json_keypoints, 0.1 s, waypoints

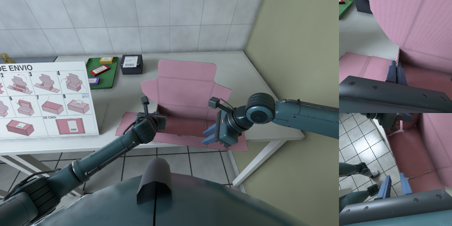R 390 -152 928, 18 44 -88, 94 -33 3, 24. L 551 24 874, 80 -16 -57, -19 -98 0, 2. Base. Head -4 49. Camera 105 -5 1397, 65 -4 -76, -6 -100 0
{"right": {"points": [368.1, -205.4, 1033.3, 368.8, -145.1, 927.2, 410.8, -159.8, 928.5]}, "left": {"points": [454.5, 42.8, 942.3, 549.0, 13.0, 873.6, 553.2, 34.6, 873.6]}, "base": [0.0, 0.0, 0.000], "head": [-0.064, 0.860]}

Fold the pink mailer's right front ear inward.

{"right": {"points": [335.7, -257.7, 1014.2, 357.2, -205.7, 907.7, 374.7, -216.4, 908.0]}, "left": {"points": [456.4, 43.9, 934.0, 548.8, 15.5, 862.3, 552.6, 35.4, 862.1]}, "base": [0.1, -0.1, 0.000], "head": [-0.064, 0.858]}
